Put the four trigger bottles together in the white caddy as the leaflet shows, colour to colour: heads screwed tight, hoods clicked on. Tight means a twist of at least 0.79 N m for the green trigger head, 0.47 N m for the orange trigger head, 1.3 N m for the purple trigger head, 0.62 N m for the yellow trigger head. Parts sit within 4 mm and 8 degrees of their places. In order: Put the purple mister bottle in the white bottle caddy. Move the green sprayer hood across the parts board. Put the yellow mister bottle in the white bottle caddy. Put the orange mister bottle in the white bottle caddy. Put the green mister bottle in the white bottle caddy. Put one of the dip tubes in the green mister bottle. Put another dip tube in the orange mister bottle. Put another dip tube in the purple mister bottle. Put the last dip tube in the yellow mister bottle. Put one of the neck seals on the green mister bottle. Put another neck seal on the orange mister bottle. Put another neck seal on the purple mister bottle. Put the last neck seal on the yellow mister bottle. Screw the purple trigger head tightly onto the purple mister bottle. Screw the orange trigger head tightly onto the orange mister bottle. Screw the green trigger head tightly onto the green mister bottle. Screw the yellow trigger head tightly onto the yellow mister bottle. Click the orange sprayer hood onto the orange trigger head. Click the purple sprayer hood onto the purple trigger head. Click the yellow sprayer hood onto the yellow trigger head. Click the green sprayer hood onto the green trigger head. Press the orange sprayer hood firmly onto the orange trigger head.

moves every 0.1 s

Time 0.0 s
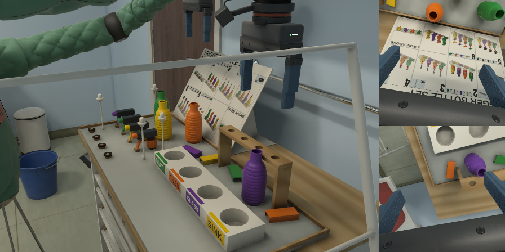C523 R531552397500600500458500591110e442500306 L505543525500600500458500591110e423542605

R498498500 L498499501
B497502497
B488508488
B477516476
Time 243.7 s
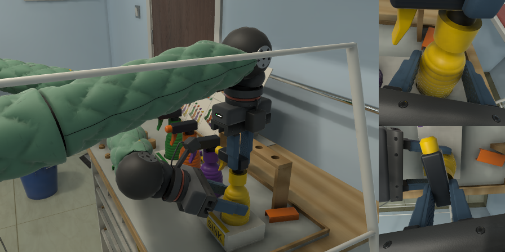C523 R521587397500600501586500551021e414549331 L523608398589541520522500403055e425578504

R499508501499556500500e503505504
R499508501499556500500e503506504
R499508501500555500500e504507504
R499508500500554500500e504507504
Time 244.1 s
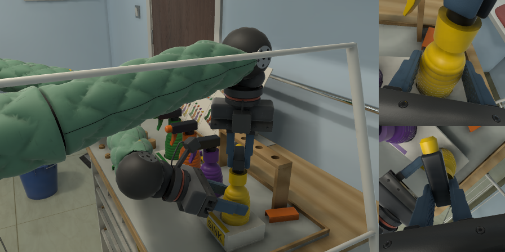C523 R521587397500600501597500474021e414548331 L523608398589541520522500403055e425578504

R499508500500554500500e504506504
R499508501499555500500e504504505
R499507501499556500500e504504505
R499507501499555500500e504505505
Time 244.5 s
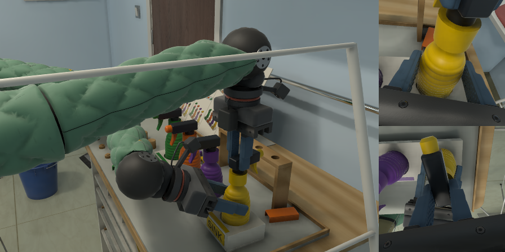C523 R521587397500600500551500414021e414547331 L523608398589541520522500403055e425578504

R499507500500554500500e504506504
R499507500500555500500e502504503
R499507500500556500500
R499507500499555500500
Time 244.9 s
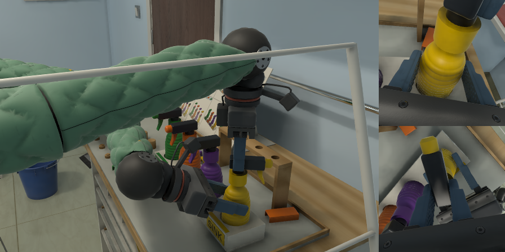C523 R521587397500600501476501403021e414546331 L523608398589540521522500403055e425578504

R500507500499555500500
R499507500500555500500
R499507500500555500500e503502504
R499507500500547500500
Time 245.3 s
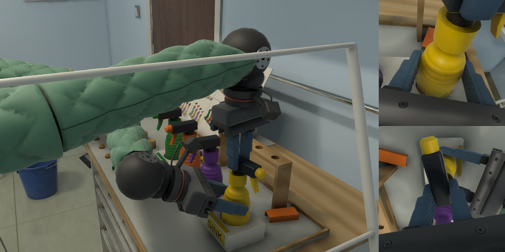C523 R521587397500600501415501448021e413545331 L523608398589540520522500402055e425577504

R499507500499535500500
R499507500499526500500
R499506500500523500500
R499506500500522500500
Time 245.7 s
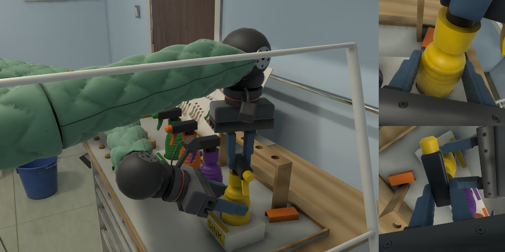C523 R521587397500600500401500487021e413544331 L523608398589541520522500402055e425578504

R499506500500522500500
R499506500499523500500
R499506500499524500500
R499506500500522500500
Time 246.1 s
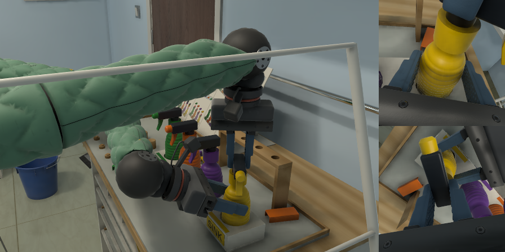C523 R521587398500600500401500514021e413544331 L523608398590541518520500402055e425578505

R498498501500497500500 L499498501500500500500
hold
hold
hold
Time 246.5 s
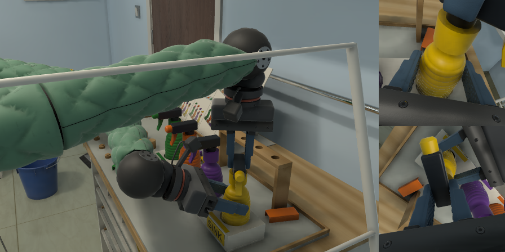C523 R521587397500600501401500512021e413545331 L523608398589541519521500402055e425577505

hold
L498498500500501500523
R499498501
L498498501
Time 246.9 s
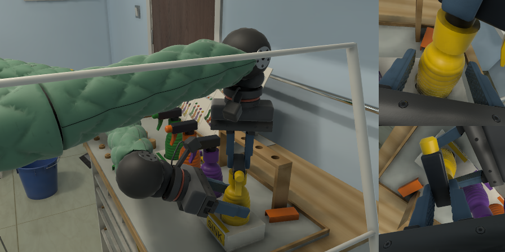C523 R521587397500600500401500512021e413544331 L523608398589541519520500402078e425577505

hold
hold
Re504494507
Re502483508
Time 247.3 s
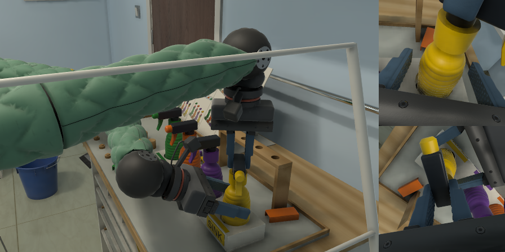C523 R521587397500600500401500511021e413543331 L523608398590541518520500402078e425577505

Re502480509
Re502481510
Re503482511
Re502482511
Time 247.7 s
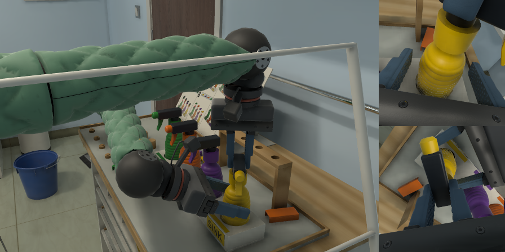C523 R521587397500600500401500511021e411532333 L523608398590541518520500402078e425577505

Re503480513
Re503478515
Re503481515
Re503483515
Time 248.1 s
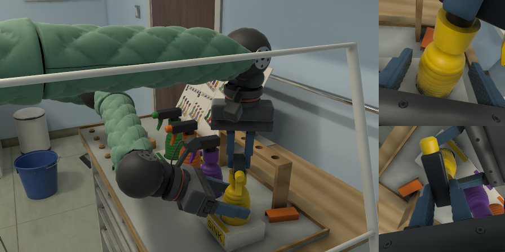C523 R521587397500600500401500511021e410522336 L523608398590541518520500402078e425577505

R498498501e504488514 L491496499
R497498503499500500500 L479493496
R496498503499511500500 L469489494
R497498502500530500500 L465488494
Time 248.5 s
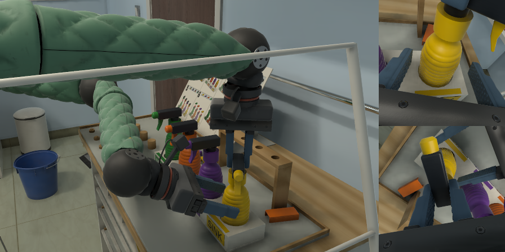C523 R521587398500600499401500517021e409516338 L516606397590541518520500402078e425577507

R498498501500542500500 L463488496
R499498501500546500500e506496512 L462489501
R499498502500538500500 L470491508
R499498502500525499500e505490515 L480495514
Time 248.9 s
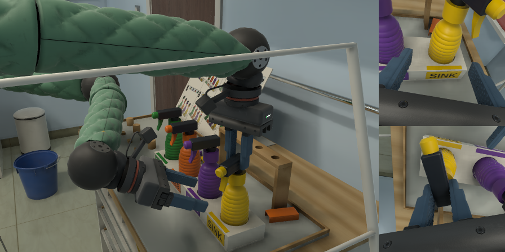C523 R521587398500600500428500570021e408512340 L502602397590540518520500402078e426576511

R499499501500516500500e504481522 L489498517
R498499502500514500500e502463538 L490499517
R499498501500511500500e503466539 L490499517
R500497499500506500500 L490498518
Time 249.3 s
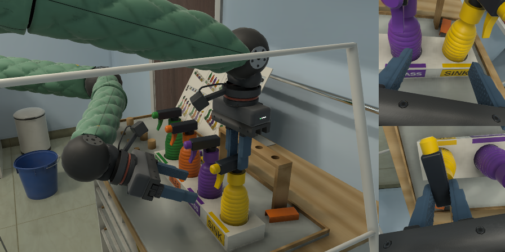C523 R521587399500600500445500583021e406497351 L497602404590541518520500402078e427576518

L491498516
R499499498 L494499509
hold
hold
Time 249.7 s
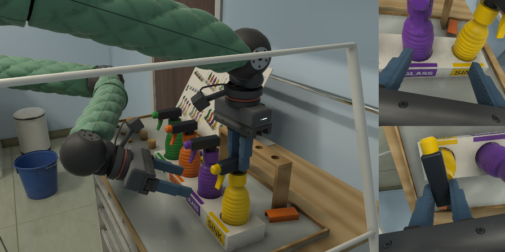C523 R521587398500600501446499584021e406496351 L495602408590541518520500402078e427576523

hold
hold
hold
L499499501
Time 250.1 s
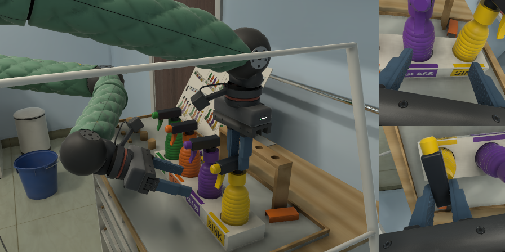C523 R521587398500600500446500584021e406496352 L495601408590541518520500402078e427576523

R498497502
hold
hold
hold
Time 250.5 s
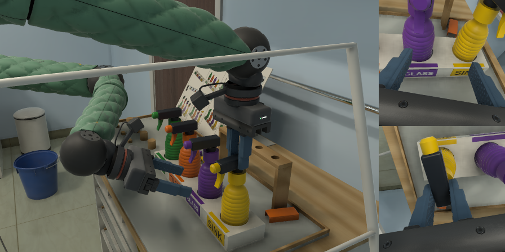C523 R521587398500600500446500584021e406496352 L495602408590541518520500402078e427576523

R498498500 L493498513
R498498499500496500500 L486498527
R497498501499477500500e511533485 L479498543
R497498502499457500500e515558469 L473498552
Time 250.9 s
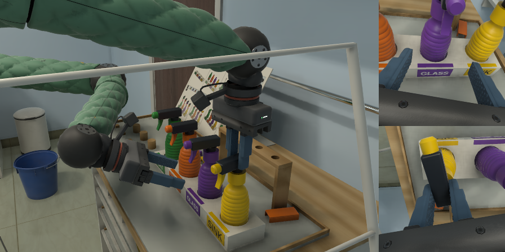C523 R520586398500600500435500576021e407500348 L490601418590540518520500402078e428577534

R498500499500447500500e515563469 L471500556500499500500e495503553
R500499498501444500500 L470500558
R499499500501444500500 L470499560
R498497503500445500500 L469498561
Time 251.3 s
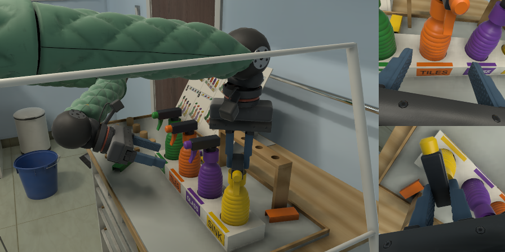C523 R521587397500600500400500507021e408516337 L479602442590540518520500402078e425577558

R498498502499444500500 L469498562
R498498501500445500500e509515503 L470498559
R499499499500444500500 L470499559
R499498500500443500500 L470499559
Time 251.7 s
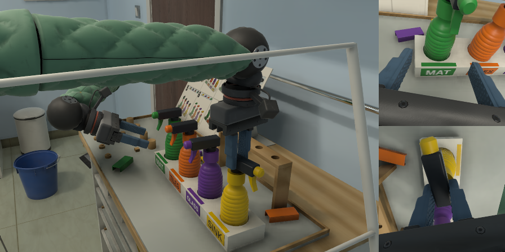C523 R520587398500600500427500432021e409521335 L467602467590540518520500402078e418577583

R499498501500445500500e509514505 L473499560500499500500
R499499501500444500500 L475498564
R499497501500444500500 L480498564
R498498500500444500500e508512505 L483497564
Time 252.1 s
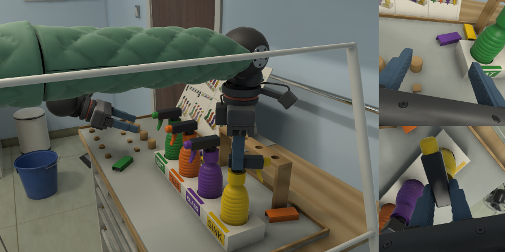C523 R520587398500600500499500400021e410525334 L457601493590540519520500402078e404576608

R498499500500443500500 L488496565500499500500
R499498501500445500500 L492496564e448493557
R499498500500444500500 L496495566
R499498501500444500500 L499495566500499500500
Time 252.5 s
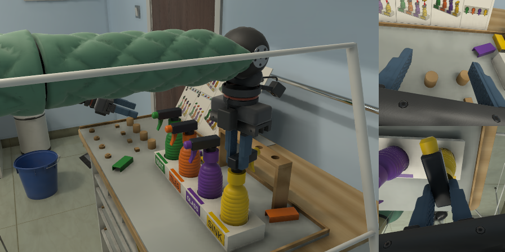C523 R520587398500600500573500431021e410528333 L454600520590540519521500402078e382573633

R499499501500444500500e508510507 L500495566
R499498501500443500500 L500495567
R499498500500444500500 L496494566
R499499500500445500500e508509507 L493494564e434492532
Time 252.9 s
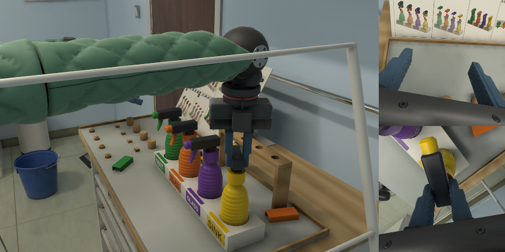C523 R520587398500600500600500506021e411532332 L455599548589540520522500402078e354571652

R499499500500444501500 L489494564
R498498500499445500500 L485493562
R499499499500443500500e507509506 L479494564500499500500
R499498499500443500500 L476494561
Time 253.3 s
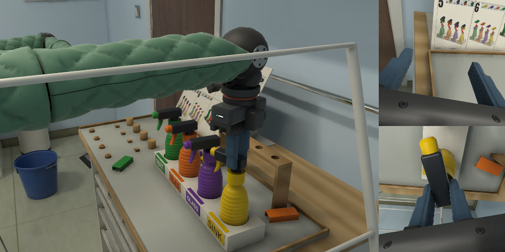C523 R520587398500600500563500577021e411534332 L449597575589540520522500403078e323568664

R499498500500444500500 L473494558
R499499499500445500500e507507507 L471494557
R499500499500444501500 L470494557
R499498499500448500500 L472494552
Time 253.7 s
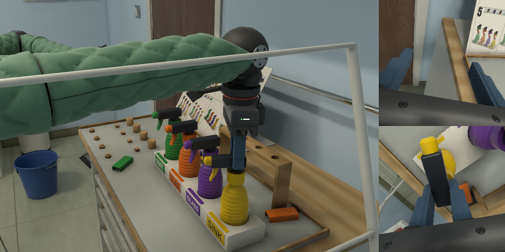C523 R520586398500600500488500599021e412536332 L438595600589540520522499403078e290566667

R500499499500466500500 L477495542
R500499498500486500500 L484495530
L492497514
hold
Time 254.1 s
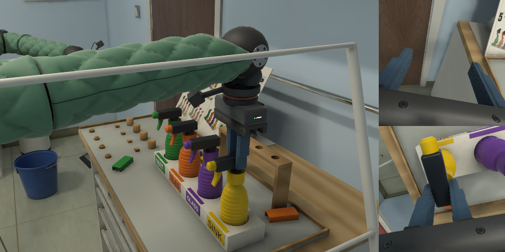C523 R520586398500600500458500591021e412538332 L431593614589540520522499403078e273565666

hold
hold
hold
hold
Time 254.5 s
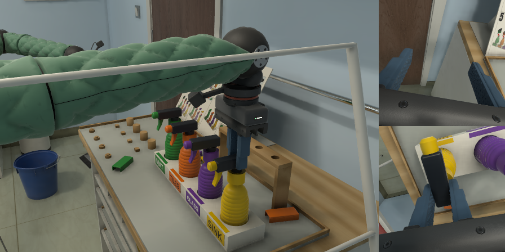C523 R520587398500600500458500591021e412538332 L431594614589540520523499403078e272565666

R499498498 L499498498
R499499496 L500498497
L500498497
hold
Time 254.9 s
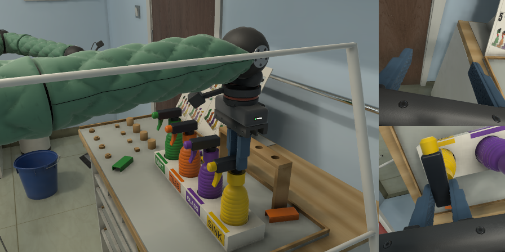C523 R520587397500600500459500591021e412538331 L431593613589540520523499403078e273565666

hold
hold
R498498499500499500540
R499499499500499500540
R499499499500500500540
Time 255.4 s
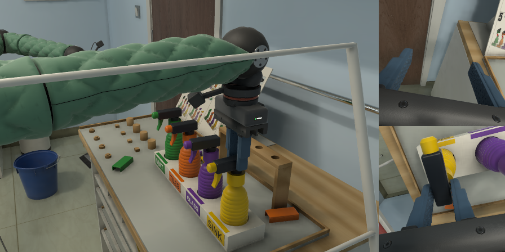C523 R520587398500600500458500591036e412538331 L431593613589540520523499403078e273565666

R499499499500500500540
R499499498500500500535
hold
hold
hold
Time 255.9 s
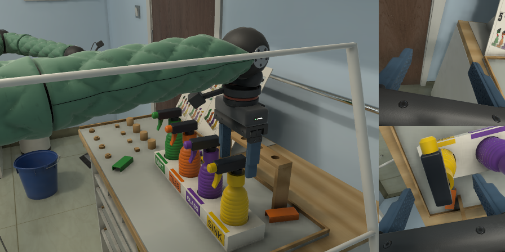C523 R520587397500600499458500591082e412538331 L431593613589540520523499403078e273565666

R499493499
R499483499
R502477501500508500500e507490513
R510481503500524502500e515490524
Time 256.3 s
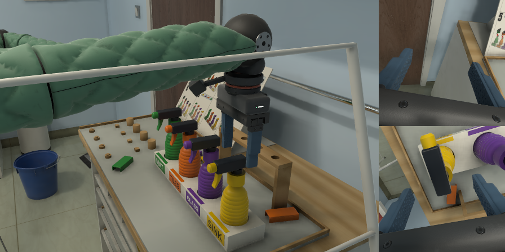C523 R521580398499600499466500594082e412535333 L431593613589540520523500403078e273565666

R523490507499534504500e523494538
R537499511499536504500e532500552
R542505513500536504500e534506558 L500499499
R539510513501539504500e532511558
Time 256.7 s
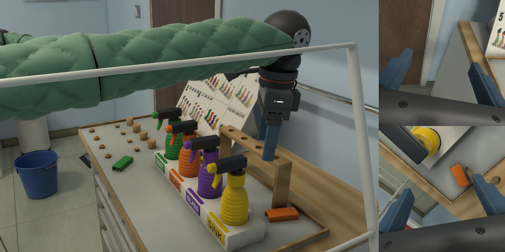C523 R537581402492600502519500598082e422534349 L432594613589541520523499403078e273564666

R533516510501542504500e527516553
R526524508502543503500e523521543
R519532506502542503500e516525532
R514541504503542503500e513528522
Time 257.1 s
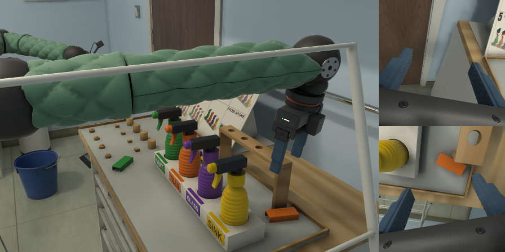C523 R548592406490599510573501569082e430540364 L431593613589540520523500403078e273564666

R509546504504541502500
R504550502504541501500
R501545501503534501500
R499535501503523500500
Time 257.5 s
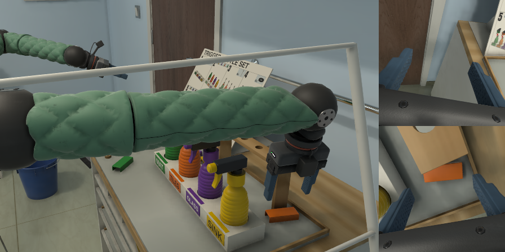C523 R550612408495598519597501523082e431550361 L431593613589540521523500403078e273564666

R499521502502511500500
R498510501
hold
hold
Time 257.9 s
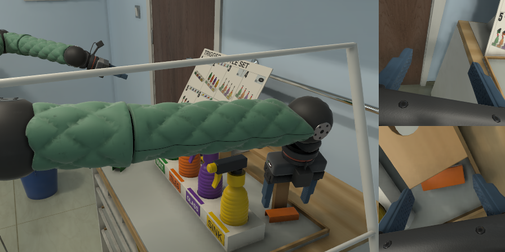C523 R550616408496598520599500516082e431553359 L431594613589540520523499403078e273564666

R499498498
hold
R499499499
R499507501500501499500
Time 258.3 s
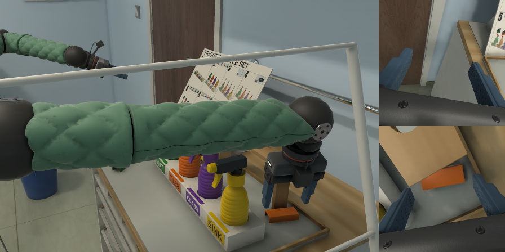C523 R550616408496598520599500516082e430553359 L431593613589540520523500403078e273564666

R498515502
R498519502
R499516501
R499511501
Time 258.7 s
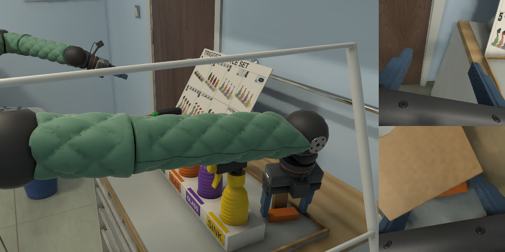C523 R550624409497598520599500516082e431556359 L431593613589540520523500403078e273564666

hold
hold
hold
R498498499500500500460
R498499499500500500460
